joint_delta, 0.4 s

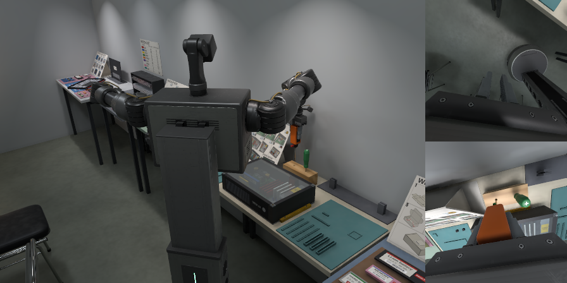R joints 96 20 -123 54 -67 22 -13, 661 -314 254, 0 0 -100, -65 -76 0, 42. L joints 94 59 -114 130 -73 -11 133, 369 366 232, 0 0 -100, -44 -90 0, 20. Torso joints 881. Base. Camera -1128 -417 1054, 87 28 -42, 27 -96 -7

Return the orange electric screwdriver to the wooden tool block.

R485500504503509489507490 L500501500500500500499500 B500500500
